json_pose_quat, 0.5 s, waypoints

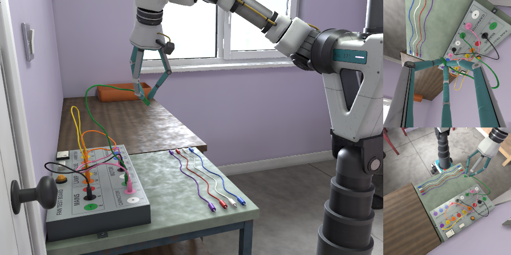R 606 -162 302, 5 -38 -92, 99 -7 9, 9, tips 0 -20 199, 7 0 196, -6 0 196. Base. Camera 767 720 474, -31 -91 -29, -95 32 -1
{"arm": {"position": [0.606, -0.162, 0.302], "rotation": [0.161, 0.723, 0.662, -0.111], "gripper": 0.009, "thumb": [0.000, -0.020, 0.199], "index": [0.007, 0.000, 0.196], "middle": [-0.006, 0.000, 0.196]}, "base": [0.000, 0.000, 0.000]}

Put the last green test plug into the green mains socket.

{"arm": {"position": [0.705, -0.070, 0.306], "rotation": [0.247, 0.809, 0.533, 0.002], "gripper": 0.011, "index": [-0.007, -0.001, 0.191], "middle": [0.006, -0.001, 0.192]}}
